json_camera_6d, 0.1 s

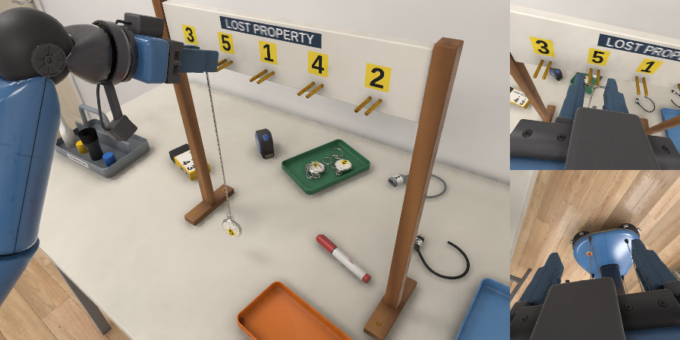R -9 414 299, 10 77 63, 5 63 -78, 94. L -78 -157 544, 62 -18 76, 76 35 -54, 28. Base. Camera 638, -10 -77 -63
{"right": {"position": [-0.009, 0.414, 0.299], "rotation": [0.994, -0.109, -0.023, 0.050, 0.626, -0.779], "gripper": 0.094}, "left": {"position": [-0.078, -0.157, 0.544], "rotation": [0.165, -0.921, -0.353, 0.765, 0.345, -0.544], "gripper": 0.028}, "base": [0.000, 0.000, 0.000]}

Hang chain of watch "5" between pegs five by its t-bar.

{"right": {"position": [-0.009, 0.414, 0.298], "rotation": [0.994, -0.110, -0.024, 0.051, 0.626, -0.778], "gripper": 0.094}, "left": {"position": [-0.072, -0.159, 0.551], "rotation": [0.164, -0.921, -0.354, 0.765, 0.346, -0.544], "gripper": 0.022}, "base": [0.000, 0.000, 0.000]}
